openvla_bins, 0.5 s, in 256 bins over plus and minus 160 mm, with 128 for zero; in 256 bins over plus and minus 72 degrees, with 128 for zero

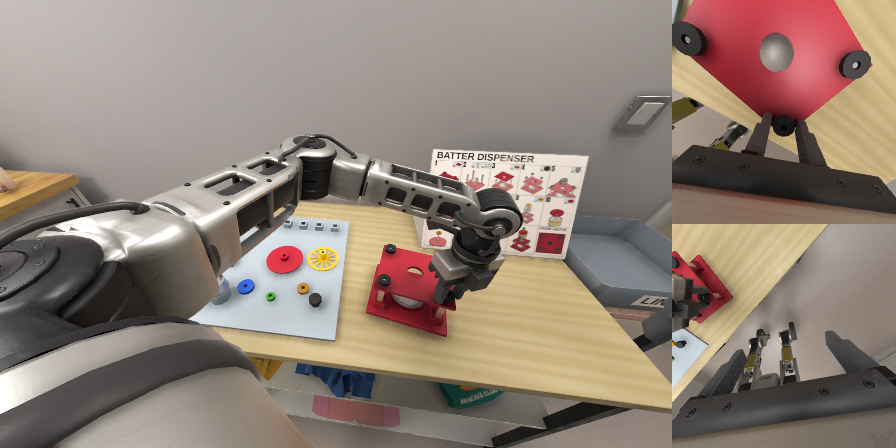R 338 116 171, 0 78 63, 78 40 -49, 110. L 234 147 466, 0 78 63, 97 -16 19, 34. Base. Head 39 39. Camera 527, 0 -78 -63

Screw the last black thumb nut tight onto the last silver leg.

128 128 128 128 128 128 255 128 128 128 128 69 80 78 128 128 128 128 128
